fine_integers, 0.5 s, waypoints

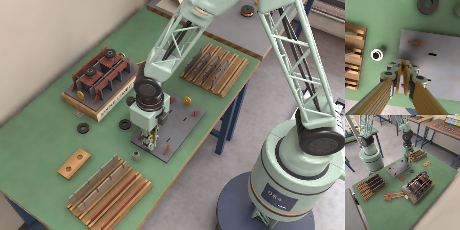R 294 -492 867, 3 0 -100, -100 1 -3, 4. Base. Camera 878 -60 2001, -52 -31 -80, -54 84 3
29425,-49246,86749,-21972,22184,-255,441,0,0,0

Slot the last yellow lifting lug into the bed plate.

29562,-49226,86220,-22085,22303,20,1,5,-5,-1
